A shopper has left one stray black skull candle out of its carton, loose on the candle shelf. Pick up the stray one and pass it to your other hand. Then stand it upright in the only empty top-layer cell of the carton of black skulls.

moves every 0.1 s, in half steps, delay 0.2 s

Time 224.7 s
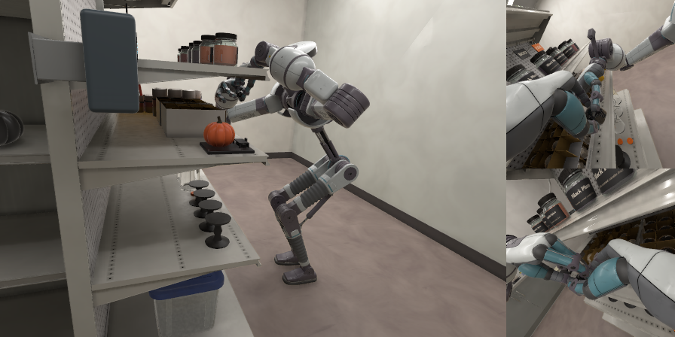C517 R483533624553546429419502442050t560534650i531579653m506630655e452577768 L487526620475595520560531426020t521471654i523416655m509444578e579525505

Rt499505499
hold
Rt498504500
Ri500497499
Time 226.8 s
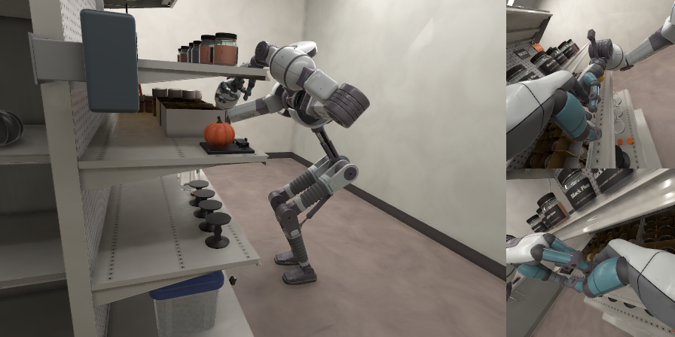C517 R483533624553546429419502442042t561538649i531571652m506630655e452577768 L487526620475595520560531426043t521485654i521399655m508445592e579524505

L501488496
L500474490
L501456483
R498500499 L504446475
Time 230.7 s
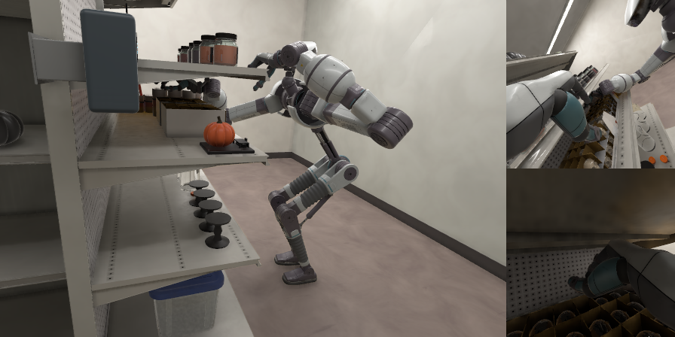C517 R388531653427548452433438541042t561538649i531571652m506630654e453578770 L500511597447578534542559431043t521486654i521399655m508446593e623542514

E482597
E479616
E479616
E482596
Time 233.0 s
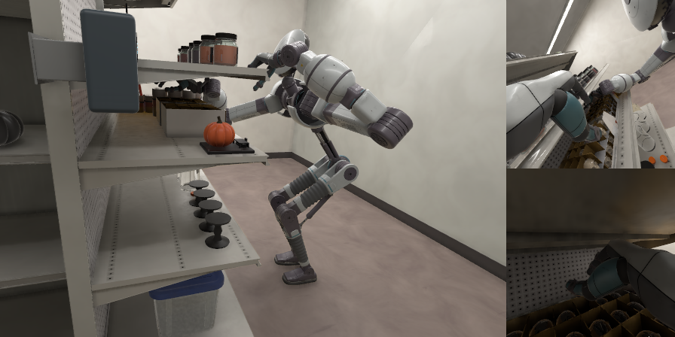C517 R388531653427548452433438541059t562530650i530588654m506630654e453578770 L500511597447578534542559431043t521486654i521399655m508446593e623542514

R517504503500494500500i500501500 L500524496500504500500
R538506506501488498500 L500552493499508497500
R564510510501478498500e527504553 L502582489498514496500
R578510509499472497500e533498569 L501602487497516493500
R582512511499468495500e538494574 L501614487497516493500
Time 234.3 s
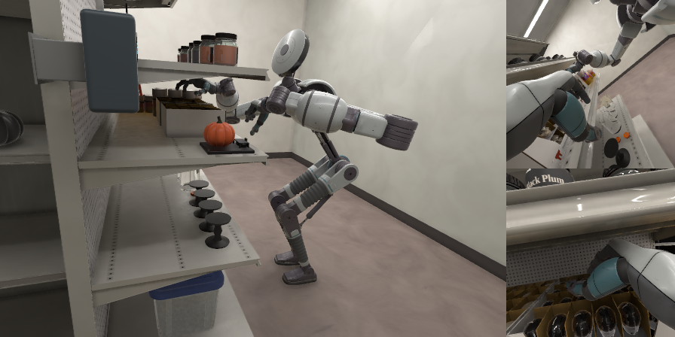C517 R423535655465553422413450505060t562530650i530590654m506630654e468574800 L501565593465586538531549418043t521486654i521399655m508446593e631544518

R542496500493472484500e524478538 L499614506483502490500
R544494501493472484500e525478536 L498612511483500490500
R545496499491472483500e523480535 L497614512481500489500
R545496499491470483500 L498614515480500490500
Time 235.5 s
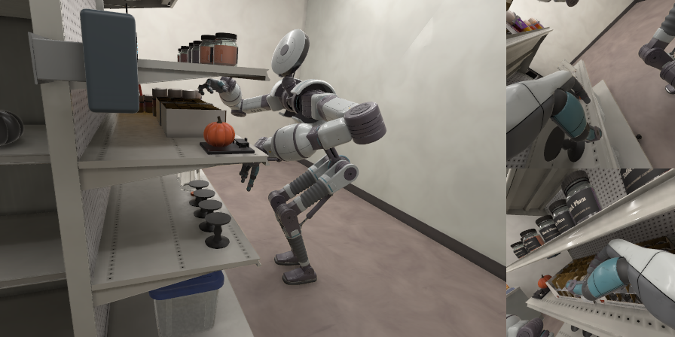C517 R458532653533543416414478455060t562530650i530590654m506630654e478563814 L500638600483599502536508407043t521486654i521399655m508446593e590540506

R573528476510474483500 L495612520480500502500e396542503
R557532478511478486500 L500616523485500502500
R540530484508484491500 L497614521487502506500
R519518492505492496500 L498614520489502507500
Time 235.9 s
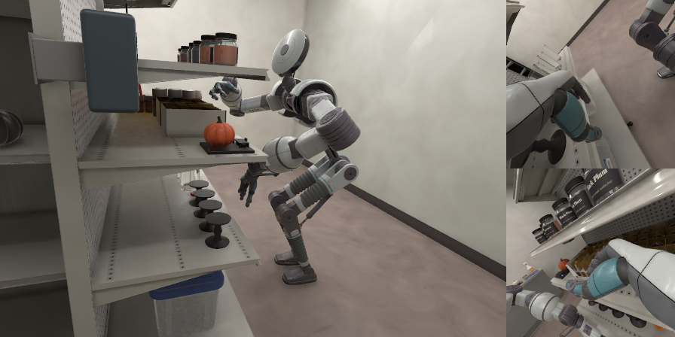C517 R475537649552543426422490439060t562530650i530590654m506630654e474564810 L500662605484598489536496407043t521486654i521399655m508446593e568549506

L496614519489500510500
R500500500 L497614517491500511500e470590526
L497616517492500514500e482594531
L495616516494502515500
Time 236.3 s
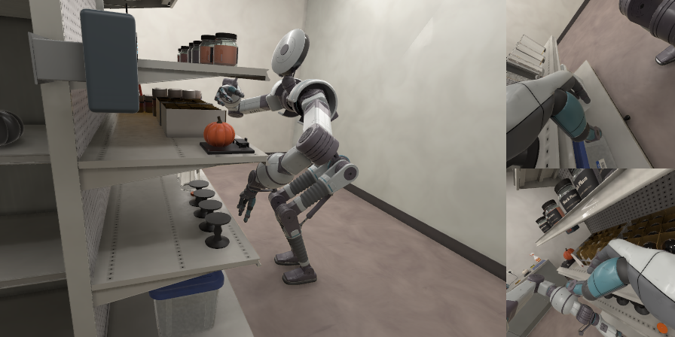C517 R479540647557544431425494434060t562530650i530590654m506630654e473565809 L499686609480596482536490407043t521486654i521399655m508446593e558567511

L497616517494500515500
L497614517495500516500
L499614518495500516500e523598547
L497616517495500516500e527598553
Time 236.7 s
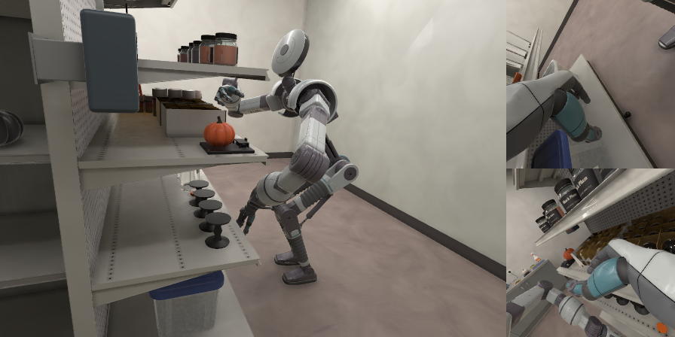C517 R479540647557544431425494434060t562530650i530590654m506630654e473565809 L498710613472593478536489407043t521486654i521399655m508446593e558587519

L496616519495498516500e532600559
L498616520495498516500e540600566
L497614521495498516500e545598573
L497614521495498516500e550596581
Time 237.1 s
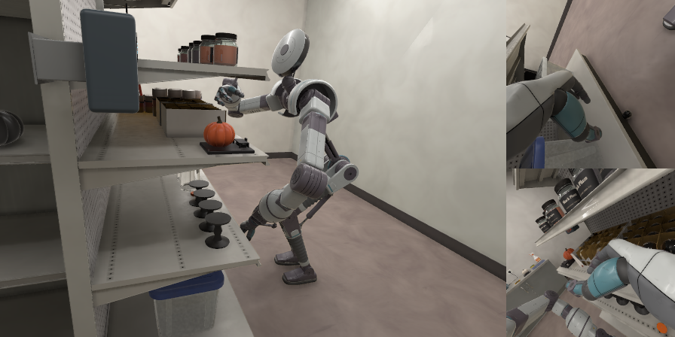C517 R479540647557544431425494434060t562530650i530590654m506630654e473565808 L497734617462589475538491408043t521486654i521399655m508446593e563608531

L497616521494498515500e552596592
L497616521494498515500e553594602
L497610521494496515500e549586609
L499592518493496512500e537568594
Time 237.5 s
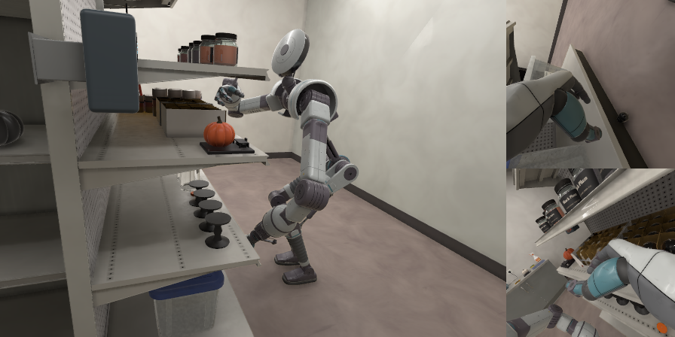C517 R479540647557544431425494434060t562530650i530590654m506630654e473565809 L496758623454584472540492409043t521486654i521399655m508446593e572627550

L499566513495498509500
L498536503
R500500500
L500502496
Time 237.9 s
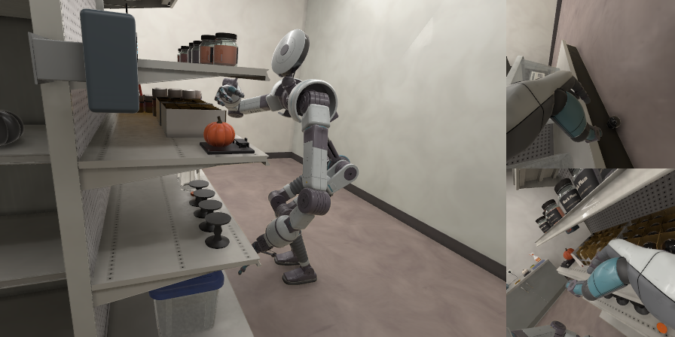C517 R479540647557544431425494434060t562530650i530590654m506630654e473565808 L495774627448580469542492409043t521486654i521399655m508446593e578638565

hold
hold
hold
hold
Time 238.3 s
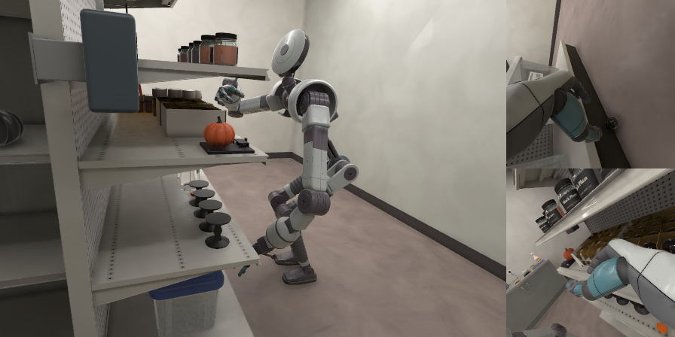C517 R479540647557544431425494434060t562530650i530590654m506630654e473565809 L495775626448580469542492410043t521486654i521399655m508446593e578638565

L488526493t500498500i500502500
L479554485502502501500t500495500i500505500
L469574482
L465582477502504501500t500496500i500505500
L459578478t500496500i500505500
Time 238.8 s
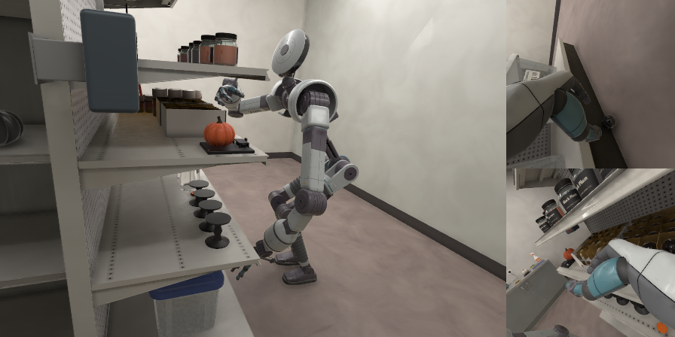C517 R479540647557544431425494434060t562530650i530590654m506630654e473565808 L492785624447579470541493409037t521482654i521403655m508446593e571642572

L464572478503502499500t500496500i500505500
L471558483t500496500i500505500
L474540485501500498500t500496500i500505500
L483524490t500495500i500505500
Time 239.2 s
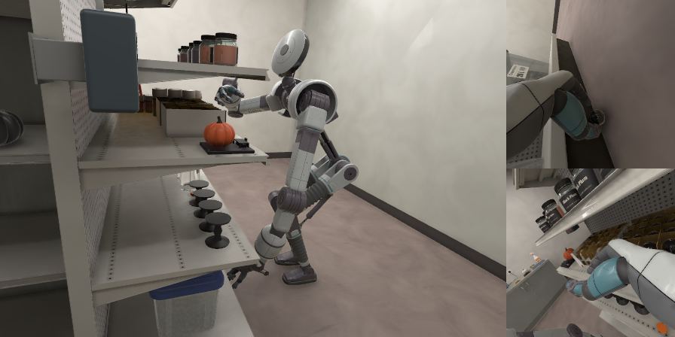C517 R479540647557544431425494434060t562530650i530590654m506630654e473565808 L484799620446579473539495408030t521478654i522408655m508446593e552646589

Lt500495500i500505500
Lt501495500i501505500
Lt500495500i501505500
Lt500495500i501505500
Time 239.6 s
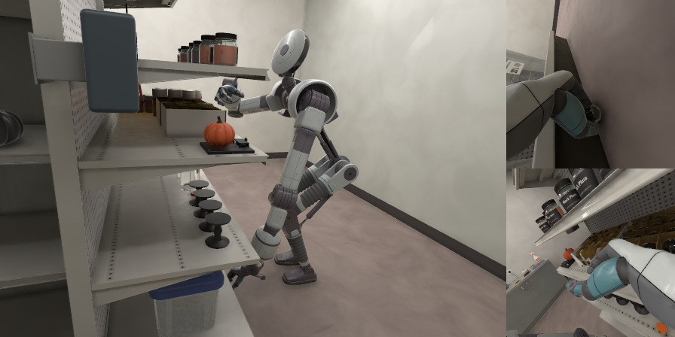C517 R479540647557544431425494434060t562530650i530590654m506630654e473565809 L482802619446580473539495408022t521472654i522413655m508446593e548647597

Lt500499500i500502500
Lt500496499i500504499m500500499
Lt501491498i501509498m500500496
Lt501487497i501512497
L500500500m500500496
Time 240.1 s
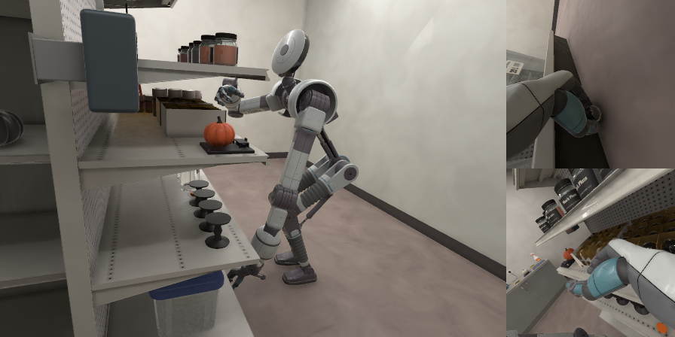C517 R479540647557544431425494434060t562530650i530590654m506630654e473565809 L482802619446580472539495408019t521470654i523416655m508446592e548647597

Lt501488497i502513497m500500496
Lm500500496
Lm500500496
L506492501503498499500m500500496
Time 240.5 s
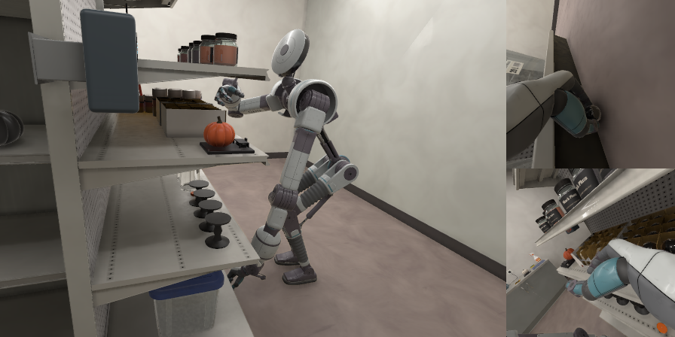C517 R479540647557544431425494434060t562530650i530590654m506630654e473565809 L482802619446580472539495408017t522468653i523416655m508445587e548647597

L520474502507494497500
L532454501511488493500m500500496
L539434498517482487500
L539422493519478484500
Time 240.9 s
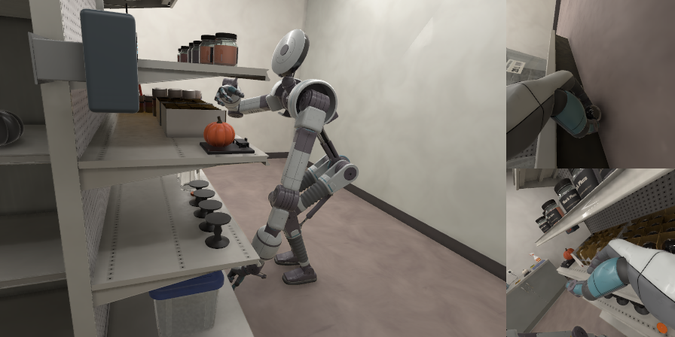C517 R479540647557544431425494434060t562530650i530590654m506630654e473565809 L485799619449581473542496409017t522469653i523416655m509445582e553644584

L542416488520476482500m500499498
L540416487519476483500e593462418
L534422486518478485500e580464436
L528430489517480487500e548462440
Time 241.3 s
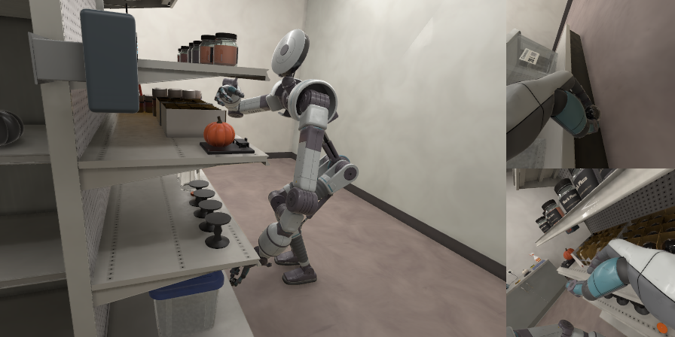C517 R479540647557544430425494434060t562530650i530590654m506630654e473565809 L494784618464590477556501417017t522468653i523416655m509445579e572637563

L526432488515480486500e512452433
L528424484516478484500e488436418
L533412480518476481500e483424411
L537406478519474476500
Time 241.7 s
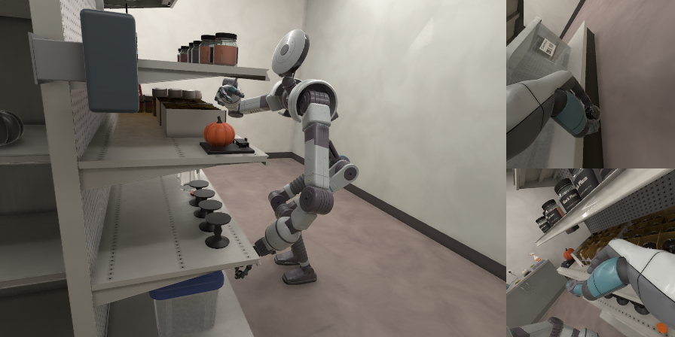C517 R479540647557544430425494434060t562530650i530590654m506630654e473565809 L500769615476596483568504427017t522469653i523416655m509444579e577626549

L538400476519474476500
L538396476519474476500
L535394477519474476500
L532392477520474475500e490404431
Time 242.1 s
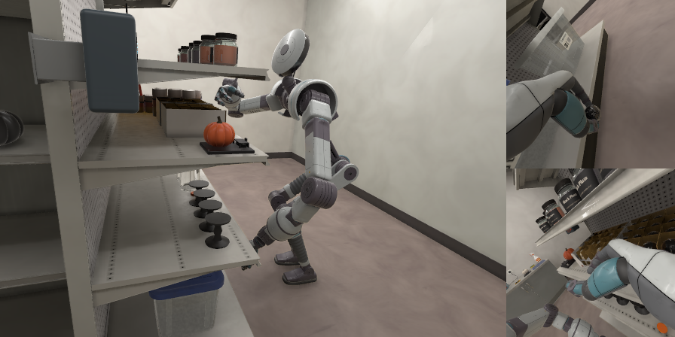C517 R479540647557544431425494434060t562530650i530590654m506630654e473565809 L509749611494600493581501441017t522469653i523416655m509444579e575609531

L530392476518476474500
L527390474517478475500
L526388476517480475500
L525388478517482475500
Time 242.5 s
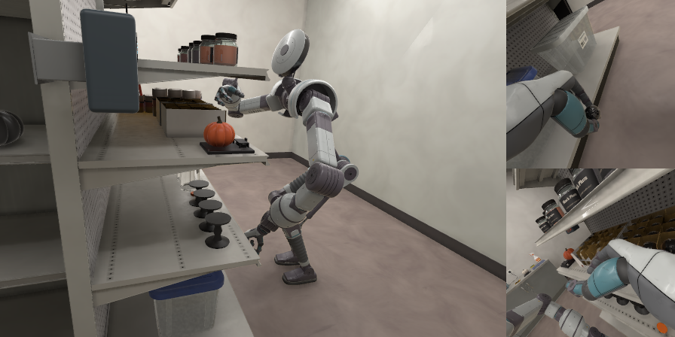C517 R479540647557544431425494434060t562530650i530590654m506630654e473565808 L516726607511599506589493456017t522468653i523416655m509444579e575589518

L521388480514482476500
L518388481514484476500e506396466
L517388480514486476500
L512386479514488476500
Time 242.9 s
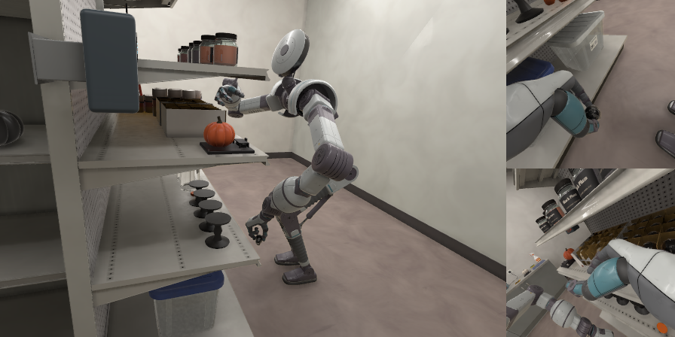C517 R479540647557544431425494434060t562530650i530590654m506630654e473565809 L522702603525595519592482466017t522468653i523416655m509444579e577568510

L514386480514490476500
L511386481513490478500
L510386483513490478500
L508386484513490478500
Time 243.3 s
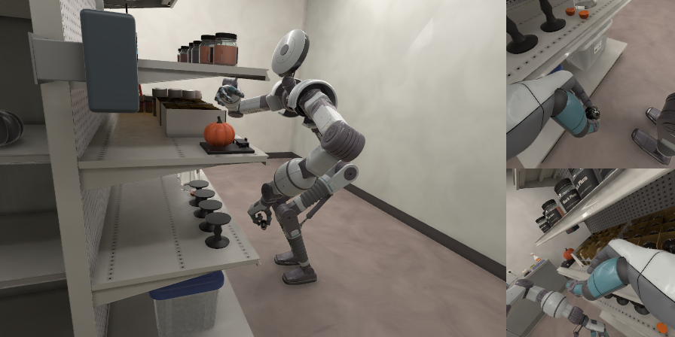C517 R479540647557544431425494434060t562530650i530590654m506630654e473565809 L526678600538587530591470472017t522468653i523416655m509444579e586549506

L506386482512492479500
L504386481512494479500
L503384483512494479500
L500384481510492480500e560464513
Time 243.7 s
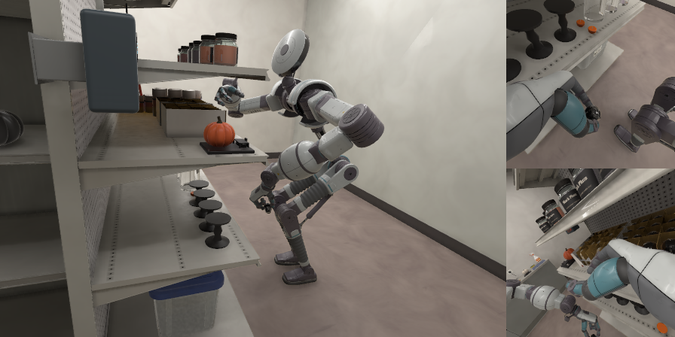C517 R479540647557544431425494434060t562530650i530590654m506630654e473565809 L528654597547578540588460475017t522468653i523416655m509444579e600536507

L498386480509492482500e558476516
L498386480509494482500
L496386479510494483500
L494384478509494482500
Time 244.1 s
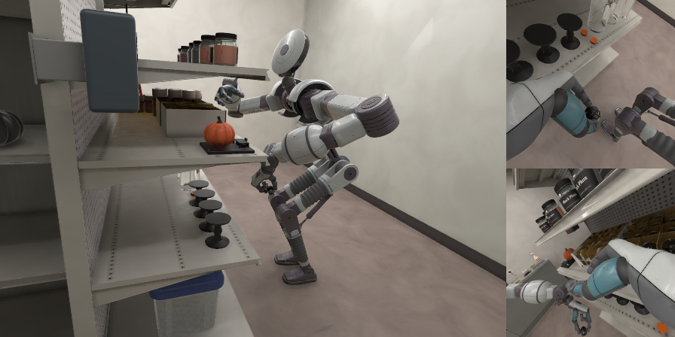C517 R479540647557544431425494434060t562530650i530590654m506630654e473565809 L529630594554569548584451476017t522468653i523416655m509444579e612530510

L493384477508492484500
L491384476506492485500e531492511
L488384474507490488500e531502511
L485384470506490490500
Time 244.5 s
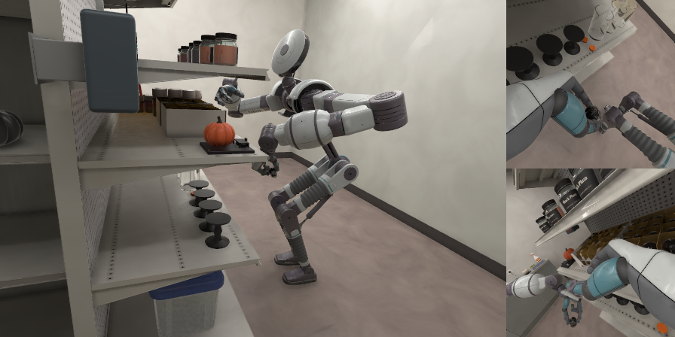C517 R479540647557544431425494434060t562530650i530590654m506630654e473565808 L529606591559560554579443478017t522468653i523416655m509444579e621526514

L482386468504488493500
L479386464504484498500
L475388460502480501500e526502511
L472396453502476508500e533504515
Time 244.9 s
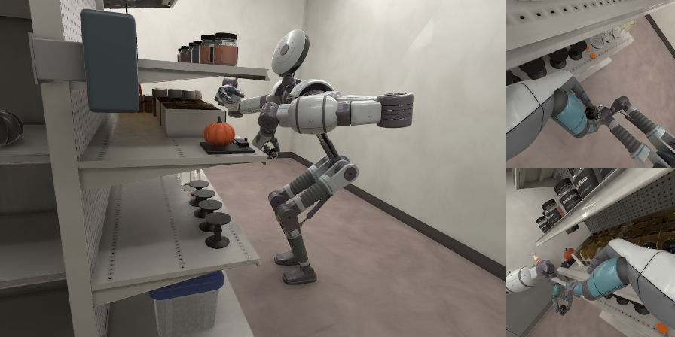C517 R479540647557544431425494434060t562530650i530590654m506630654e473565808 L527582585557556560578440482017t522468653i523416655m509444579e627525516

Re501494503 L468406448501470514500e538504518
L468424448499468521500e544504524
L469444451498468522500
L475466464498474520500
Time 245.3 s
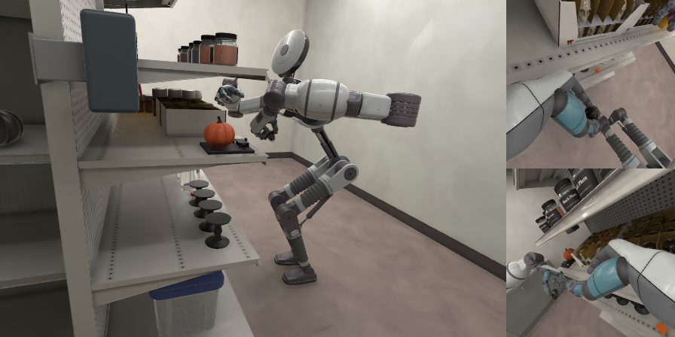C517 R479540647557544431425494434060t562530650i530590654m506630654e473565809 L520561577540559570584446497017t522468653i523416655m509444579e635526520

L480480474499482513500t500489498
L489492487500490507500
hold
hold
